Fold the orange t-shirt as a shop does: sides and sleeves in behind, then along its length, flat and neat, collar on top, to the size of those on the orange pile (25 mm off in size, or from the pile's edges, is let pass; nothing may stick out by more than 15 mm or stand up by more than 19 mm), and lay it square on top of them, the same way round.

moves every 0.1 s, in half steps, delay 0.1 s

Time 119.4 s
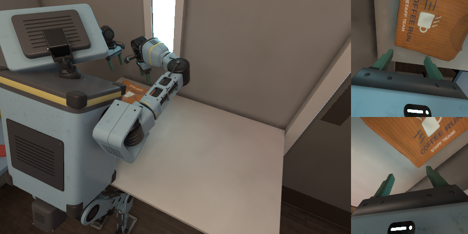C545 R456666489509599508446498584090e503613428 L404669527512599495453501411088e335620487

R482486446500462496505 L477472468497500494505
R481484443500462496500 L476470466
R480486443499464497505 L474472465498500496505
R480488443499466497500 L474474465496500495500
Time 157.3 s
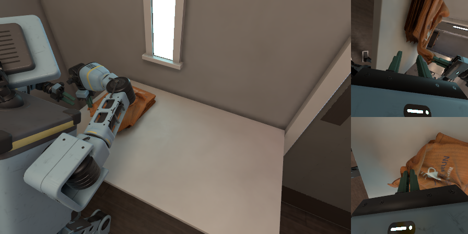C545 R385686447500600500505500600005e446622401 L345703473586545476544411488039e259655424

R539450520500490500500
R541452521500490500500
R544452520498488499500
R544452520500488500500
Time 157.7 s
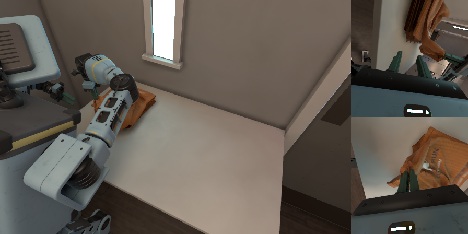C545 R394675452500600500498500600005e450617399 L345703473586545476544411488039e259655424

R544454520500490500500
R542456519501490498500
R539462520500490500500
R538464517500490500500
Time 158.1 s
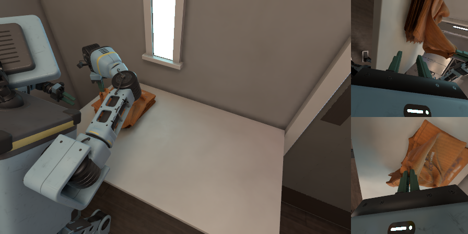C545 R403665457500600500490500599005e453613398 L345703473586545476544411488039e259655424

R537470516500492500500
R533474514501492498500
R529478514501494498500
R525478512500494500500
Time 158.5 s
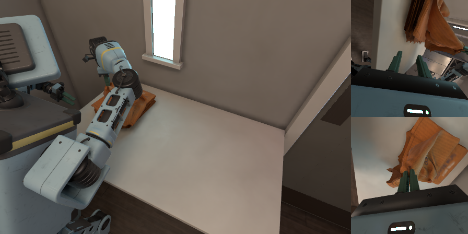C545 R411658460500600500483500599005e454611397 L345703473586545476544411488039e259655424

R522482510
R517486507500496500500
R509492505
R503498502
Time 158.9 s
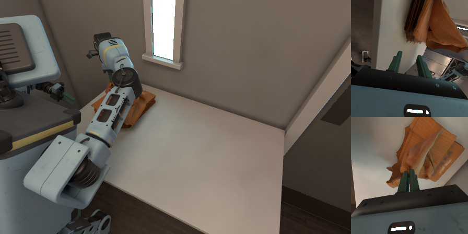C545 R416654462500600500480500598005e454610396 L345703473586545476544411488039e259655424

hold
hold
hold
hold
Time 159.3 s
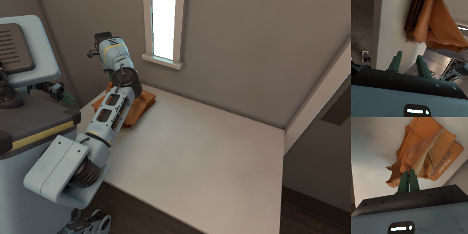C545 R417654463500600500480500598005e454609396 L345703473586545476544411488039e259655424

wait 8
L505502503
L512506507498500499500
L522510510498502499500
L527512513499504497500
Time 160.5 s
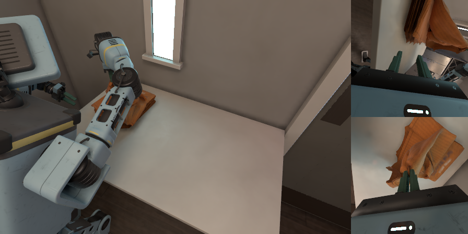C545 R417654463500600500480500598005e454609396 L347704474586545476543411488039e260656424

L531514515499504497500
L531514518499504497500
L531514518499504497500
L532516516
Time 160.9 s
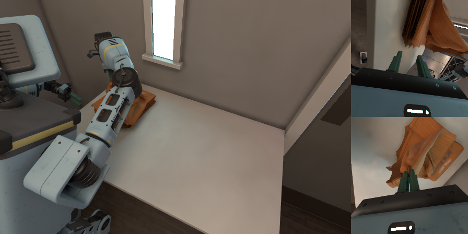C545 R417654463500600500480500598005e454609396 L354707477586543473541410487039e267660429

L531514515499502497500
L529512514499504497500
L523510513
L516508509
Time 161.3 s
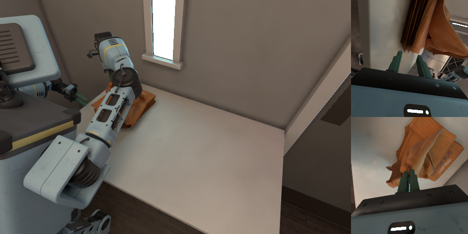C545 R417654463500600500480500598005e454609396 L360710481586541470539409487039e276664432

L507504504500500500500
hold
hold
L506502497
L512502495
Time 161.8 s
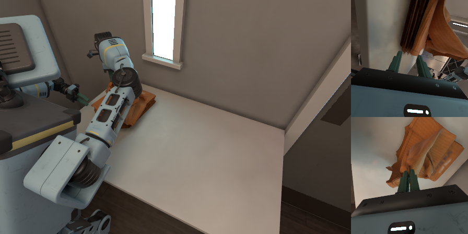C545 R416654463500600500480500598005e454609396 L361710482586541470539409487039e279665434

L518502492
L521500491501500498500
L522500490
L522500490
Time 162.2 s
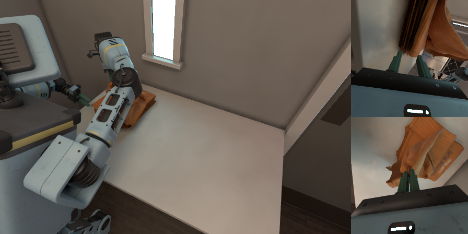C545 R417654463500600500480500598005e454609396 L365711480586541470538409487039e280665434

L524502491500502500500e509496505
L524502491
L518500492
L513502494
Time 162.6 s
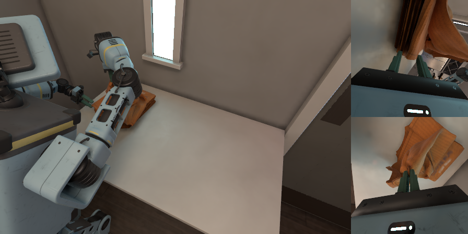C545 R417654463500600500480500598005e454609396 L370711478586540469538409486039e281665434

hold
hold
L500500500500500500481
hold
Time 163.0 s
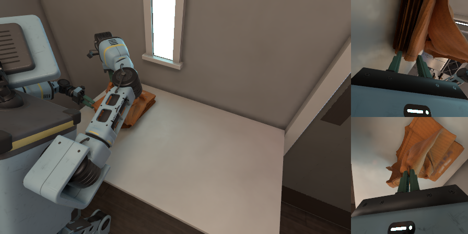C545 R417654463500600500480500598005e454609396 L372711477586540469538409486039e282666434

hold
hold
L500500500500500500490
L500500500500500500490
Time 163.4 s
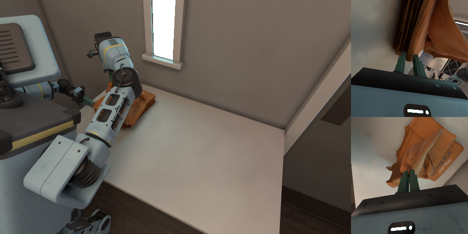C545 R417654463500600500480500598005e454609396 L372711477586540469538409486020e282666434

L500500500500500500495
L500500500500500500495
hold
hold
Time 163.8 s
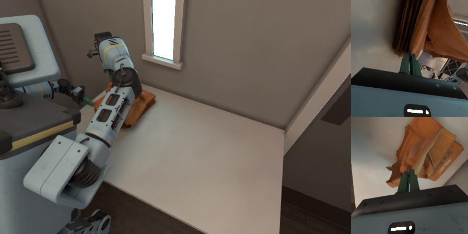C545 R417654463500600500480500598005e454609396 L372710477586540469538408486005e282666434

hold
hold
L498504499501500503490
hold
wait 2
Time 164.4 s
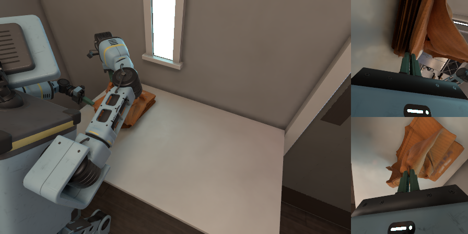C545 R417654463500600500480500598005e454609396 L372710477586540469538408486004e281665434

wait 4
R502494497502498501500 L496496500503502502500
R506488494503496502500 L494484499507504504500
R509484492503494502500 L494472499509508505500
R511484488503492502500 L494464499510508506500
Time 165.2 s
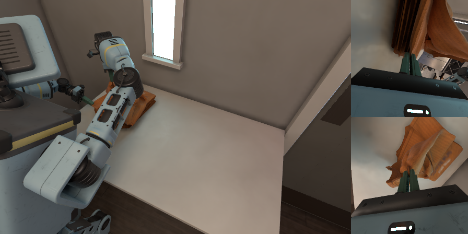C545 R417653462500600501479499598005e456609395 L371709477585542469539409483004e280664434

R512482486504492500500 L490460497511510504500
R513478485503492502500 L490458497513510505500
R513476485505492503500 L489454496515512506500
R514474483507492504500 L489452496515514506500
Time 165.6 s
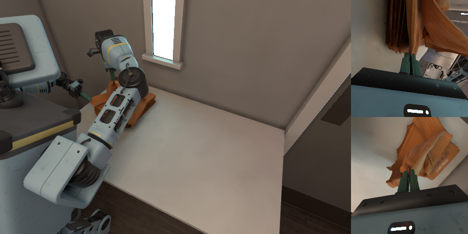C545 R420649459498600504473496596005e462607393 L370700477581548467541413473004e278659435

R518474480507490504500e534482476 L489450496517514507500e489462507
R522472478505490503500 L487446495518514508500
R523468476505490503500 L486444492520516509500
R521470475507490504500 L486448492518516508500
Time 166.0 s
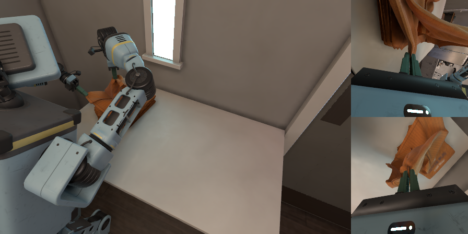C545 R424643455495600509467490594005e469604388 L367689476575557466542420458004e275651437

R513482485503492502500 L493466496513510505500
R505494496
hold
hold
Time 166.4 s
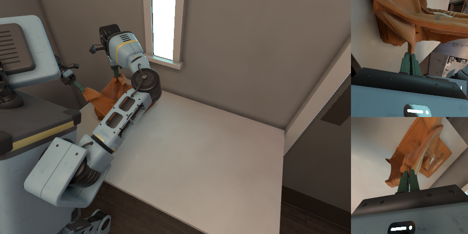C545 R427639452493599511462487592005e474602385 L366682475570563467542426448004e274647437

hold
R501500498503500499500
hold
hold
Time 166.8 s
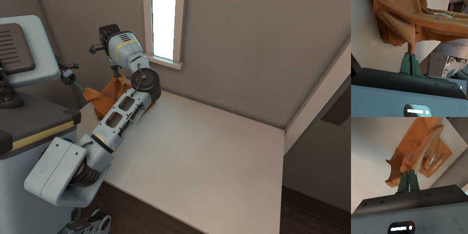C545 R427639452493599511462487592005e474602385 L365682475570563467542426448004e274647437

hold
hold
hold
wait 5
R511484488503494502500 L491470495510510503500
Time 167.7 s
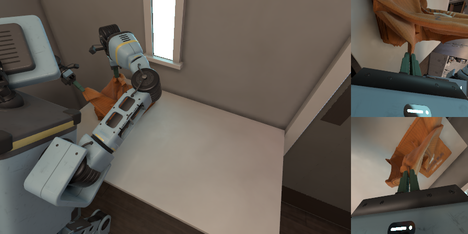C545 R427639452493599512463487592005e474602384 L365682475570563467542426448004e274647437

R524468474507490504500 L484442491521518507500
R530460467509488505500 L484432488526520510500
R530464467509486505500 L485438487526520510500e493460501
R530464471510486503500 L484440488525520509500e495458502
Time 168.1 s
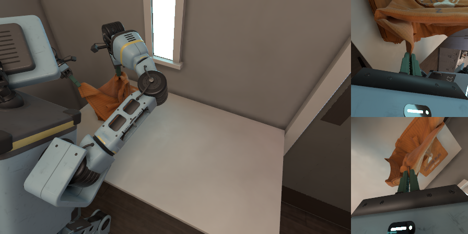C545 R432633447490598516456481588005e480601380 L363670473562572469539437433004e273642438

R529464473510486503500 L481442489524520511500
R528466470507488504500 L482442487524520511500
R529464468507488504500 L484440488526518510500
R532466468507486504500 L485442489526518510500
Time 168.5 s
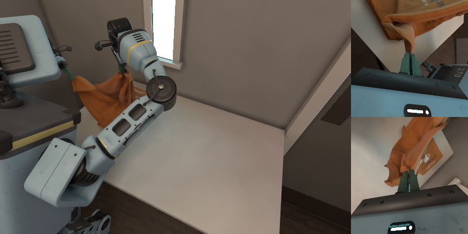C545 R438625440485597521449474582005e488600372 L359657470552581474532454417004e272634438

R531466469509486505500 L485442489524520511500
R531466469509486505500 L487440490524520511500
R531466469510486503500 L487440490525520512500
R529466468510488503500 L487440490526520510500
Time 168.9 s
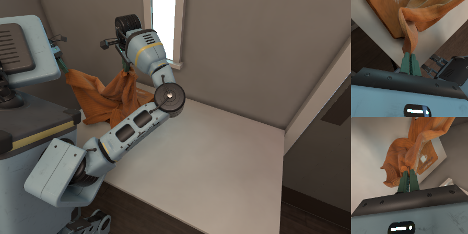C545 R445618434479594525442467574005e495601364 L356644468542589484522473407004e273627438

R529466468509486505500 L486438492525520509500e507460499
R529466468509486505500 L486438492524518511500
R531468469510486503500 L488438493525518512500
R532470468510486503500 L488440493526520510500
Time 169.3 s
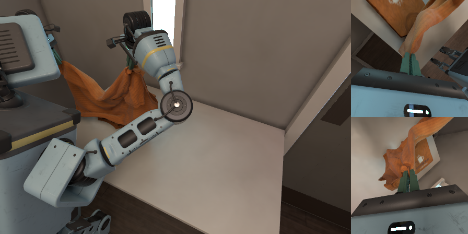C545 R451610427473592530436460566005e500602356 L353631466533594496510492401004e275619439

R532468468509486505500 L488438493525520509500
R532468468509484505500 L489438491524518511500e504448489
R531470469510484503500 L491440492524518511500e499438481
R529472468510486503500e512500467 L490442494525518509500e497444480
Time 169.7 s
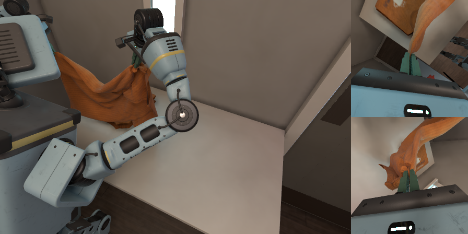C545 R459603420467589533431454555005e504603349 L350617464525596509495511401004e277610438

R528472470507488504500 L490446494523518508500e499452481
R526474474507488504500 L491448495520516509500e499456481
R525478475507488504500 L493452496520514509500e503466486
R524480477507490504500 L493456496518514508500e506474490
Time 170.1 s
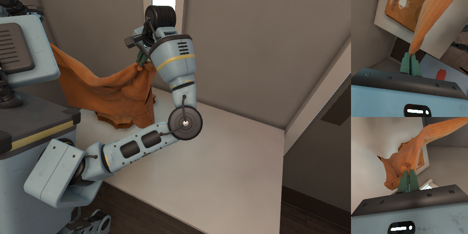C545 R465598414461586534427449546005e506603343 L348605463520595522482526405004e277599433

R522480478507490504500 L494458494517512507500
R518480480506492501500 L493462496515512506500
R517484482506492501500 L495466497513512505500
R516486484505492503500 L497470498513510505500
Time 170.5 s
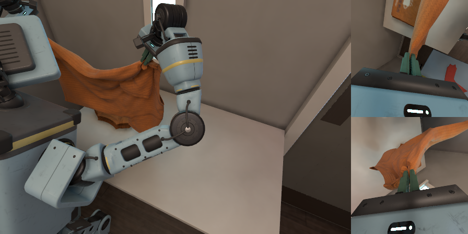C545 R469593409457583536426445538005e507605340 L347597462518593531471535411004e278594432

R515488486503494502500 L498472496511508504500
R514490487503496502500 L498476496510506503500
R510492490503496502500 L497480498510506503500
R506494494 L498488499
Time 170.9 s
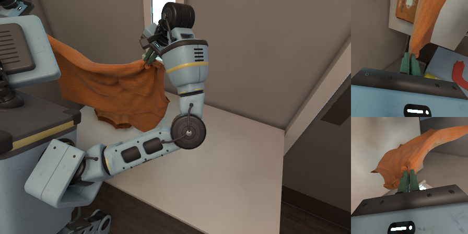C545 R473591406454581536425443533005e508605338 L346591461517591538465541416004e279591431

hold
hold
hold
R500500500
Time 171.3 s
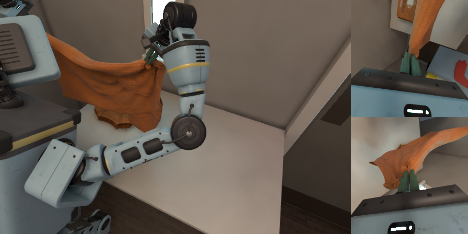C545 R473591406454581536425442533005e508605337 L346590461517591539464543417004e279591430

hold
hold
hold
hold
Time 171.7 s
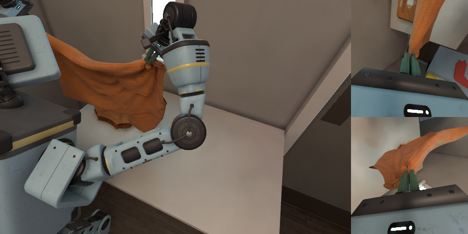C545 R473591406454581536425442533005e508605337 L346590461517591539464543417004e279591430

hold
hold
B500498500
B501495500
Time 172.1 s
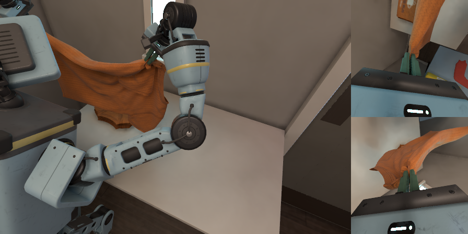C545 R473591406454581536425442533005e508605337 L346590461517591539464542417004e279591430

B502492500
B502489499
B502487499
B503485499
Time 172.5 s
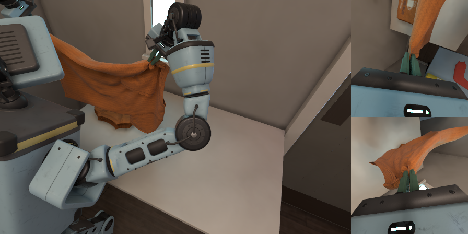C545 R477591405454581536425443533005e511605337 L350590461517591539464542417004e282591430

B503482500
B503479500
B504477499
B505475499
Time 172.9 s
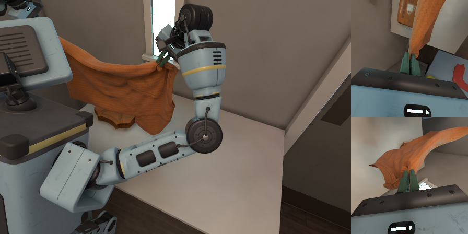C545 R485591403454581536425443533005e519605335 L358590459517591539464542417004e290591428

B505473499
B505471499
B505469499
B505468499
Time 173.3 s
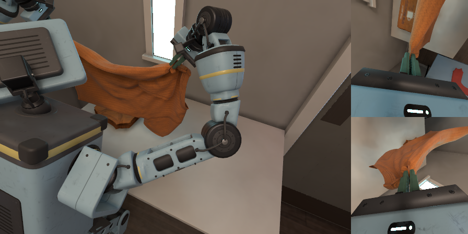C545 R497591400454581536425443533005e531605332 L371590456517591539464542417004e302591426

B506467498
B506465498
B507463499
B507462499
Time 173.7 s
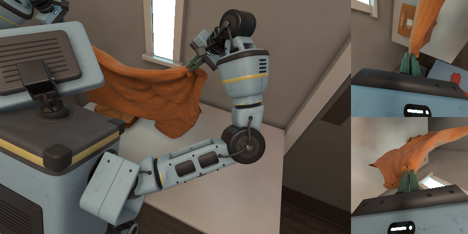C545 R512591397454581536425443534005e545605328 L386590453518591539463542417004e317591423

B507462498
B506461498
B506461499
B507461499
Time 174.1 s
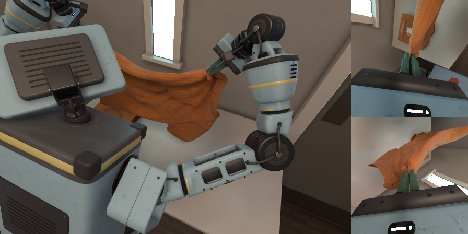C545 R530591392454581537426442534005e562605324 L404590450518591539463542417004e334591420

B507460498
B507460498
B507461499
B507461499
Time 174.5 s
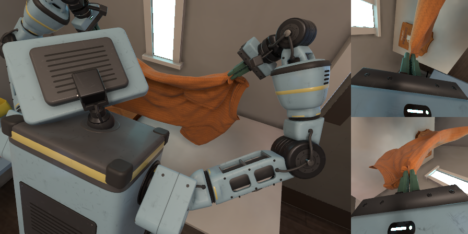C545 R548591388454581537426442534005e579605319 L422590446518591539462542418004e352591416

B507462499
B506463498
B506464498
B506465499
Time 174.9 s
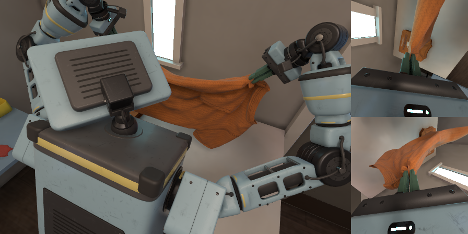C545 R564591384454581537426442535005e596605315 L439590442518591538462542418004e369591413

B506466499
B506468499
B506470499
B505472499
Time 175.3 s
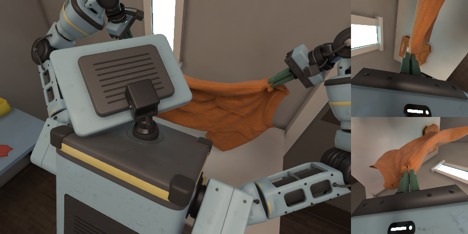C545 R579591380454581537426442535005e611605311 L454590439518591538462543418004e384591410

B504473499
B504475499
B504478499
B504480499
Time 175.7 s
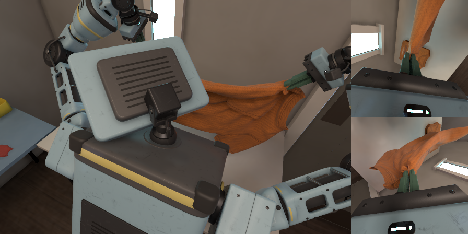C545 R590591376455581537426442535005e622605308 L465590436518591538462543418004e396591407

B503483499
B502485499
B502488500
B502490500
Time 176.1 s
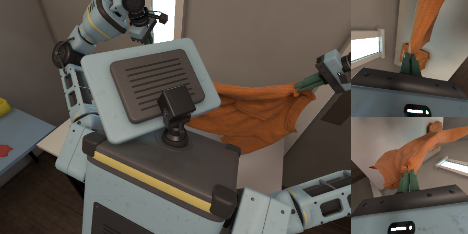C545 R598591375455581537426442535005e630605305 L473590434518591538461542418004e404591406

B501493500
B501496500
hold
hold
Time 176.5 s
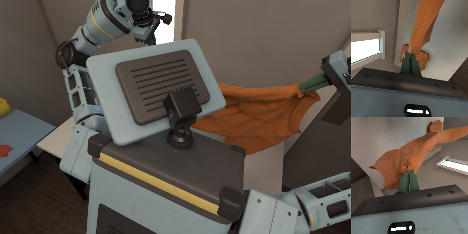C545 R600591374455581537426442535005e633605305 L476590434518591538461542418004e407591405

hold
hold
hold
hold
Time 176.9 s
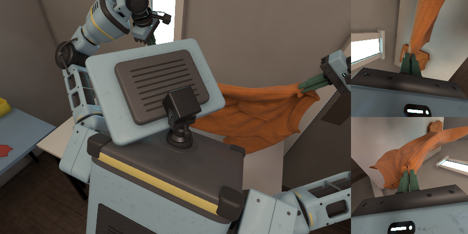C545 R600591374455581537426442535005e633605305 L475590434518591538461543418004e407591405

hold
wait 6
R505500507 L502500508
R509500517 L504500518503500499500
R513500526503500499500 L505500528504498498500
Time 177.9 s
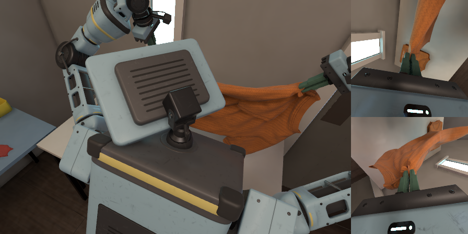C545 R601591375455581537426442535005e633605305 L476590435519590538461543418004e408591405

R516500532 L505500535505498498500
R518500538503500499500 L507500541505500498500
R521500544504500498500 L508500546506498497500
R524502546504500498500 L509500549508498498500
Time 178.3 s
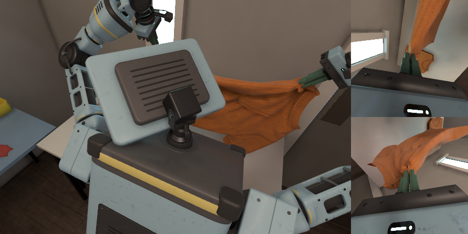C545 R604591383455581539426442534005e632604310 L477590443520589541463546419004e409592406

R524502546504500498500 L511500550508498498500
R523502545 L512502548508498498500
R523502545504500498500 L512504548508498498500e510498503
R523504545505502498500 L510504547506498497500
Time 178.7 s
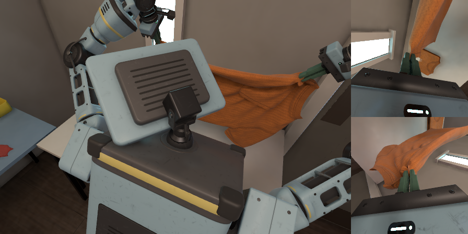C545 R609591393456581540425443533005e629603317 L479591454520586546465551421004e412593408

R521506544 L509504544507500495500
R520512541503502499500 L510512543506500497500
R520516541504502498500 L511516541505500498500
R519518536 L510520535505500498500
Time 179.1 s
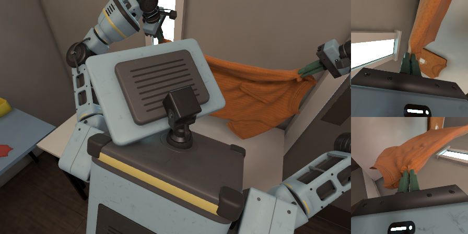C545 R614593402457580542425443533005e626602323 L481593463522584550467554423004e414594409

R514520528503502499500 L508518530505500498500
R511516520503502499500 L505516524504500498500
R509512517 L505512516
L502506508503500499500
